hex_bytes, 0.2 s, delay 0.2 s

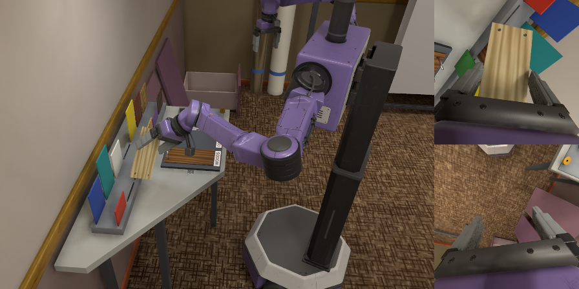R 234 678 1554, 0 100 0, -91 0 -42, 94. L -200 759 927, -74 67 5, -59 -62 -51, 88. Base. Camera 935, 1 63 78, 100 -2 0

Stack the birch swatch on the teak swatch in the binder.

80080080080080080000064C6767B687F7E5D68262800800800
